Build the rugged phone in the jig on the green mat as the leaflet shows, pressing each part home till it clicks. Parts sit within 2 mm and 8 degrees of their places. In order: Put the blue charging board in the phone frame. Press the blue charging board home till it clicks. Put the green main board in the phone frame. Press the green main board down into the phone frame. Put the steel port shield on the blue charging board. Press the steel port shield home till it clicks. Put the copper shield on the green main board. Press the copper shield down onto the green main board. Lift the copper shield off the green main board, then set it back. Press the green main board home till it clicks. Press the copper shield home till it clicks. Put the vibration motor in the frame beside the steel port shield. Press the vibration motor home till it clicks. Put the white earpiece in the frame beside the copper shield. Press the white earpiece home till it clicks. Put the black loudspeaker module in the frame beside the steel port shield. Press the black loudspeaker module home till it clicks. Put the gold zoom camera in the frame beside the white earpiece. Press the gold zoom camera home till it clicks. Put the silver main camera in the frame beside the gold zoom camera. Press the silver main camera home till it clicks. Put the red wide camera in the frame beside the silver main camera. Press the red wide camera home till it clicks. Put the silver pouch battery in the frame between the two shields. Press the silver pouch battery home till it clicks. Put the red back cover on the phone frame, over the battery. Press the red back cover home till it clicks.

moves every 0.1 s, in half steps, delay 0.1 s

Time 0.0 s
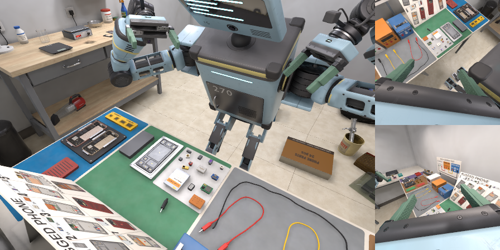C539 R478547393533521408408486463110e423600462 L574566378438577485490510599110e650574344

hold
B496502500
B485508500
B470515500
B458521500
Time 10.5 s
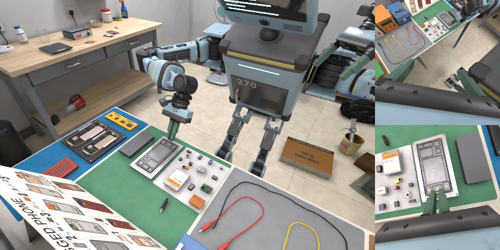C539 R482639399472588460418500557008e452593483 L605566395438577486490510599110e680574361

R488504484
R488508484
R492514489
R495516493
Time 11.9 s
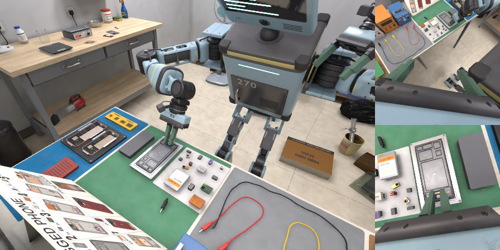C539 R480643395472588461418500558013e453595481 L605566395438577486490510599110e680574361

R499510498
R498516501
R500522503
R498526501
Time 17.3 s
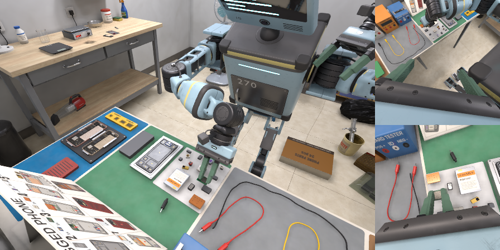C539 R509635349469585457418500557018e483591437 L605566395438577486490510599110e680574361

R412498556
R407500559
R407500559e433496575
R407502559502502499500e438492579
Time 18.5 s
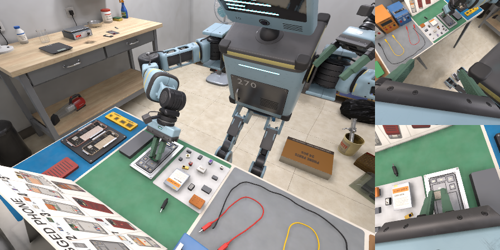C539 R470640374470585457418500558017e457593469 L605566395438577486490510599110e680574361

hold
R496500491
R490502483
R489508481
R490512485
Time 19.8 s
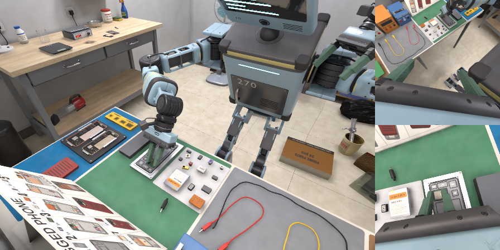C539 R468643370470585457418500558022e459595466 L605566395438577486490510599110e680574361

R500496500
R500492500
R494492499
R492496499
hold
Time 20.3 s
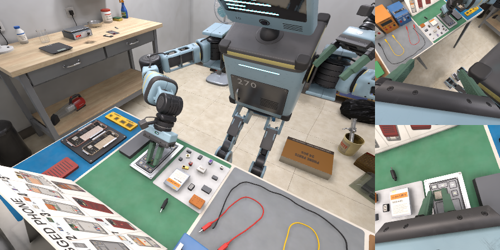C539 R467642370469585457418500558022e459594466 L605566395438577486490510599110e680574361

hold
R500498500500500500478
hold
hold
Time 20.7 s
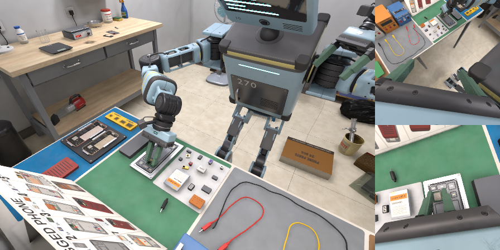C539 R467641370470585457418500558008e459594466 L605566395438577486490510599110e680574361

hold
R500502500
R500508500
R500514500
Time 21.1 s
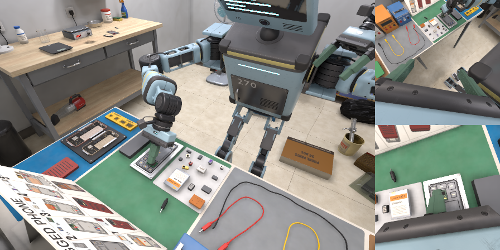C539 R467642370470585457418500558000e459595466 L605566395438577486490510599110e680574361

R500518500
R498522501
R498528501
R498532501
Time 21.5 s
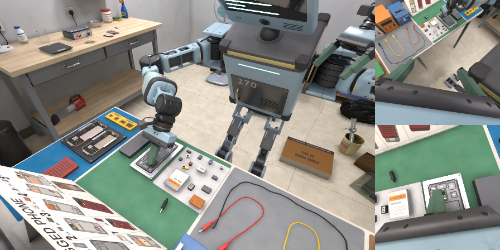C539 R467643369469584456418500558000e459595467 L605566395438577485490511599110e680574361

R498534501
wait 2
R498522501
R498508501
R500486500
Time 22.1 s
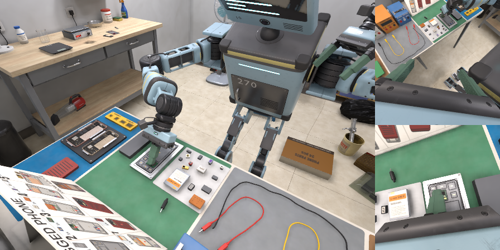C539 R467643369469584456418500558000e458595467 L605566395438577485490510599110e680574361

R503466500e499476498
R519456499
R539466497502500499500
R567482491
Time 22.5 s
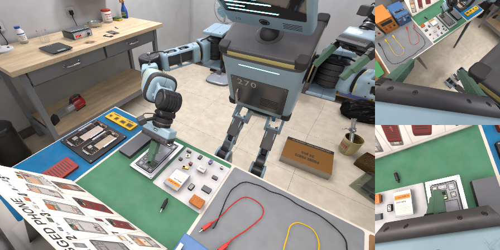C539 R469636370470585457418500558000e459591465 L605566395438577486490510599110e680574361

R587494487503500498538
R601502487
R604502487503500498500
R604502487503500498500e541494444
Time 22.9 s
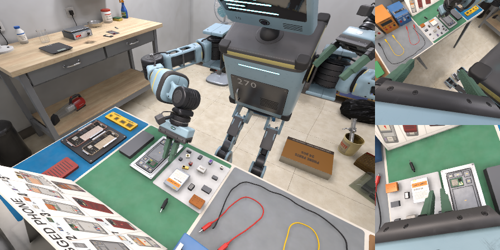C539 R488635367471586458418500558029e465591455 L605566395438577486490510599110e680574361

R597504487503500498500
R581514489503500498500
R561526493
R537528496
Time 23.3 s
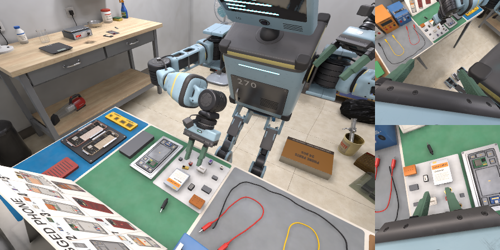C539 R507637365472588461418500558038e473592445 L605566395438577485490510599110e680574361

R520526498
R509516499
hold
hold
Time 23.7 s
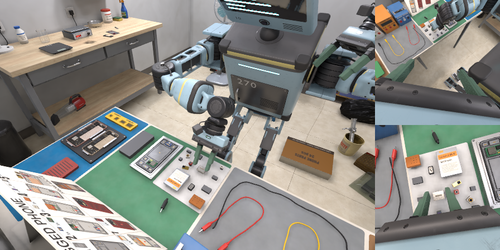C539 R511641364472588461418500558038e475594444 L605566395438577486490510599110e680574361

R500506500
R500514500
R498518501
R500514500
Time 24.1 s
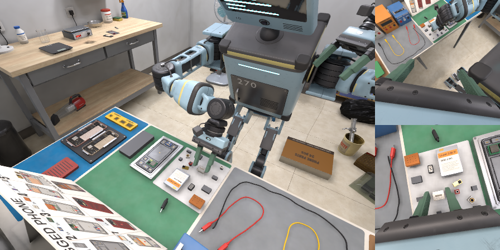C539 R511643364472588461418500558038e475595444 L605566395438577486490510599110e680574361

R500508500
hold
hold
R500500500500500500489
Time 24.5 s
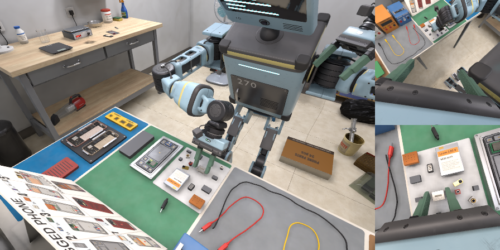C539 R511644364472588460418500558038e475596444 L605566395438577486490510599110e680574361

hold
hold
R500500500500500500495
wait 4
R500486500
R498472501
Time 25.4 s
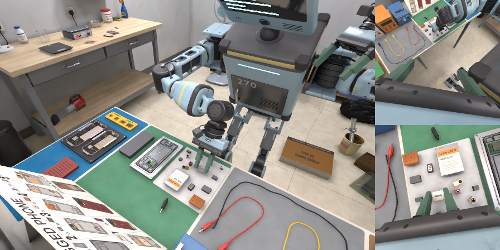C539 R511644364472588461418500558030e475595444 L605566395438577486490510599110e680574361

R495458506
R489456513
R472468533
R454484553
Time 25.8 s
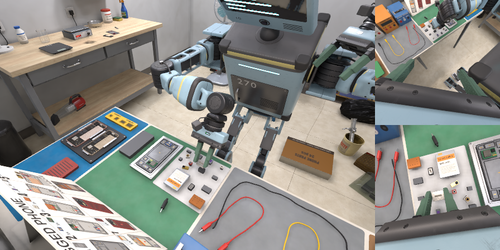C539 R509636366472588460418500558030e472592447 L605566395438577486490510599110e680574361

R438494571502500499500e442492571
R432500583e440494585
R428502586e441498596
R430504584e451502596
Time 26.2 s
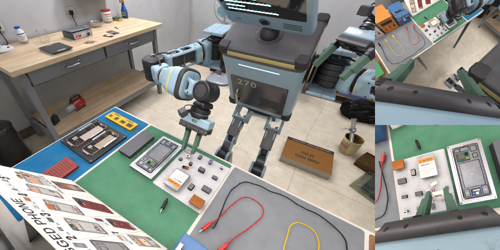C539 R496635382472588461418500558030e459591465 L605566395438577486490510599110e680574361

R437506574e462504588
R450512560e471504577
R466520539
R480522524
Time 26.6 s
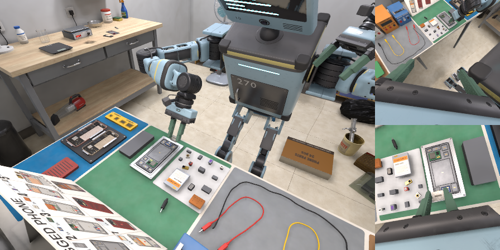C539 R484636397472588461418500558030e453592481 L605566395438577486490510599110e680574361

R491514509
R497506502
hold
hold
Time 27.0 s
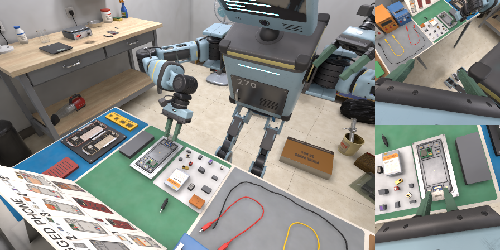C539 R482639399472588461418500558030e452593483 L605566395438577486490510599110e680574361

R494500492
R487504482
R487508482
R491514487
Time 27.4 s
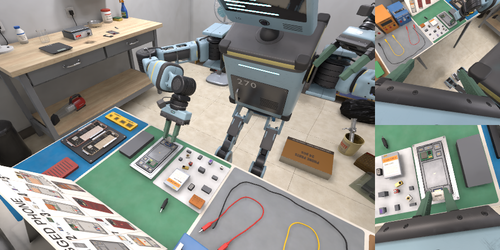C539 R480640396472588461418500558030e453593482 L605566395438577486490510599110e680574361

R495516493
R498514497
R500508500
R502504499500500500510
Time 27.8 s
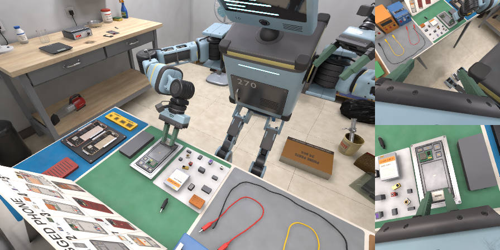C539 R479643395473588461418500558030e453595482 L605566395438577486490510599110e680574361

R500500500500500500505
R500500500
hold
hold
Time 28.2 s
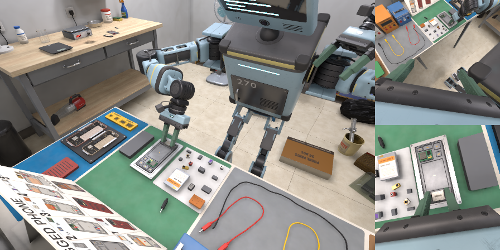C539 R479643395473588461418500558035e453595482 L605566395438577486490510599110e680574361

R500494500
R500488500
R499488498
hold
hold
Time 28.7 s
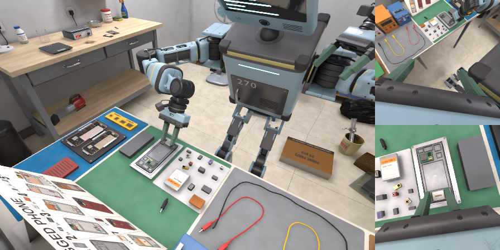C539 R479641395472588461418500558035e453594481 L605566395438577486490510599110e680574361

R499500498500500500476
hold
hold
hold
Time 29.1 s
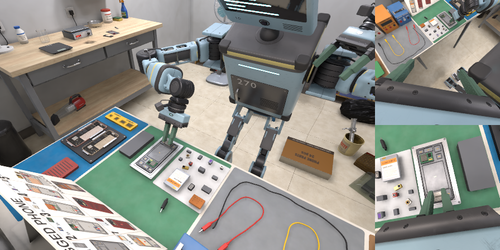C539 R479641395472588461418500558011e453594481 L605566395438577486490510599110e680574361

hold
R500506500
R500514500
R500518500
R500520503
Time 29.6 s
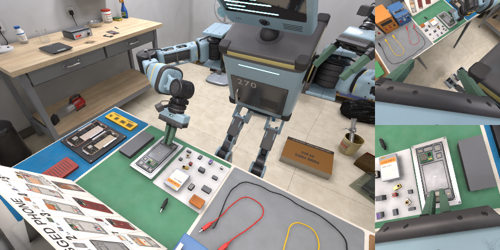C539 R479642395472588461418500558011e453595481 L605566395438577485490510599110e680574361

R500526503
R500532503
hold
hold
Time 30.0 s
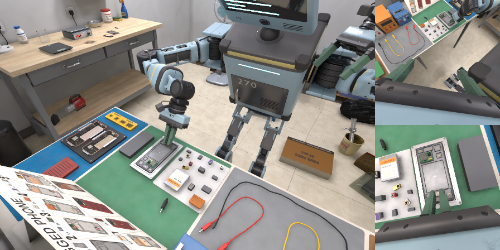C539 R479642395472587459418500558011e453595482 L605566395438577485490511599110e680574361

R498530501
hold
R498528501
R498518501
R498504501e500492497
R500482500e499484498
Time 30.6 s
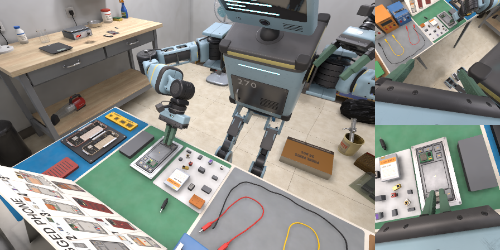C539 R479642395472587460418500558011e453595482 L605566395438577486490510599110e680574361

R502462496e500476493
R509456481
R518466463498500501500
R526482437
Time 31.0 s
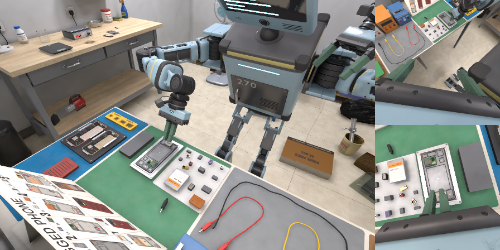C539 R481635391472588460418500558011e454591477 L605566395438577485490511599110e680574361

R535494418497500502540
R541500407
R543500403497500502500
R542500401497500502500
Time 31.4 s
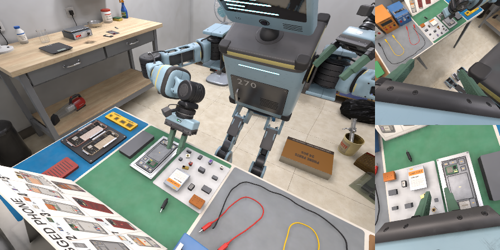C539 R489634372471587459418500558048e463591459 L605566395438577485490510599110e680574361

R542500401495500503500e563490416
R542500401e567490422
R541498402495500503500
R541500407
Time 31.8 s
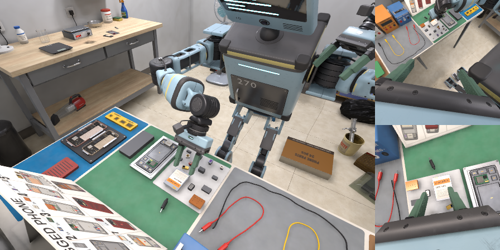C539 R498634351470585458418500558051e477590441 L605566395438577485490510599110e680574361

R537502414495500503500
R529514430
R522528448
R511532467
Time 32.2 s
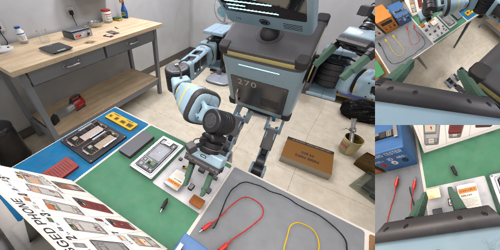C539 R505637335469584456418500558051e492591430 L605566395438577485490510599110e680574361

R504528482
R501516492
hold
hold
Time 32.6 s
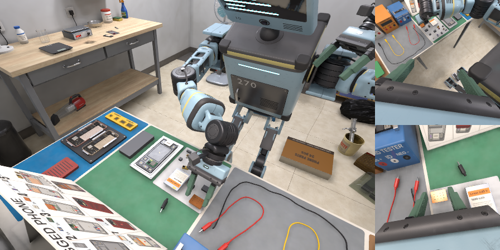C539 R506641333469584456418500558051e496593429 L605566395438577486490510599110e680574361

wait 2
R498508501
R498514501
R500518500
R500516500
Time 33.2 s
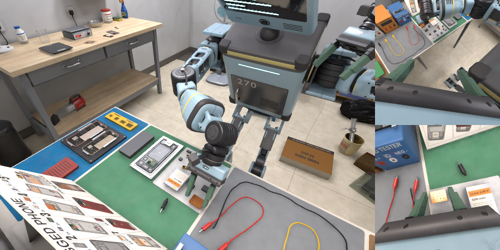C539 R506643333469584456418500558051e495594429 L605566395438577486490510599110e680574361

hold
hold
R500500500500498500488
hold
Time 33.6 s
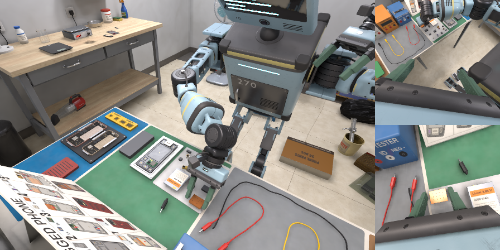C539 R506645333469584456418500558051e495595429 L605566395438577486490510599110e680574361

R500500500500500500500
hold
hold
R500500500500500500496
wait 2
R500486500
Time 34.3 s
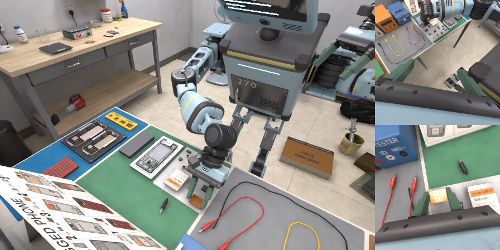C539 R506645333469584456418500557042e495595429 L605566395438577486490510599110e680574361

R498472501
R496458505
R491456511
R474464529
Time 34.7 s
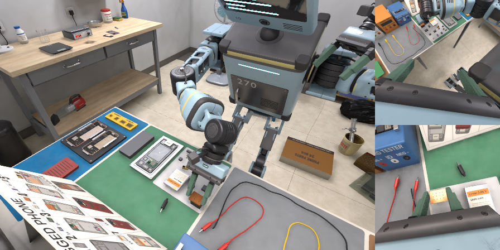C539 R505638334469584456418500557042e493591430 L605566395438577486490510599110e680574361

R456482549
R439496566
R427500577
R424502583
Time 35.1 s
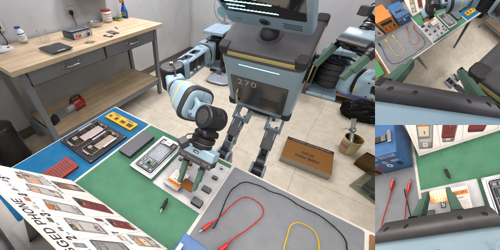C539 R495634345469584455418500557042e477591442 L605566395438577486490510599110e680574361

R424502583
R424502583
R427502580e440496585
R437508570
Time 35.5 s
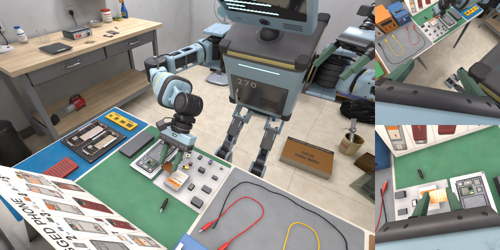C539 R479634363469584455418500557042e462591460 L605566395438577486490510599110e680574361

R451514555502500499500
R467522536
R480522520
R491516509
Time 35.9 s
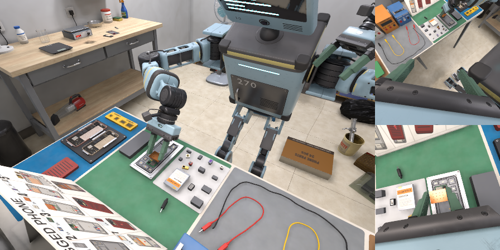C539 R469638373469584456418500557042e457593470 L605566395438577486490510599110e680574361

hold
hold
hold
R493500490
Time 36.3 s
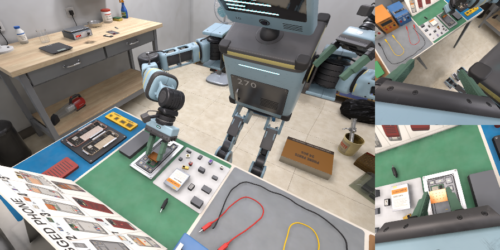C539 R469639374469584456418500557042e457593470 L605566395438577486490510599110e680574361

R487502482
R487508482
R491514487
R494516492
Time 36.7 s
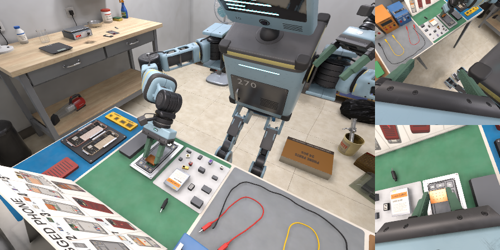C539 R466641371469584456418500557042e458594468 L605566395438577486490510599110e680574361

R498514497
R500510500
R500504500500498500510
R500500500500498500505
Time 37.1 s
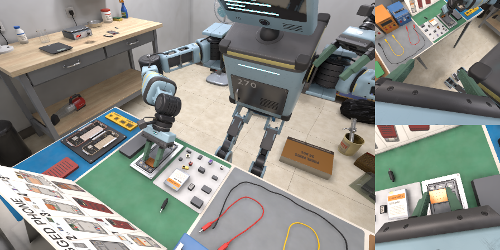C539 R466643370469584456418500557046e458595468 L605566395438577486490510599110e680574361

hold
hold
hold
R500494500
R500488500
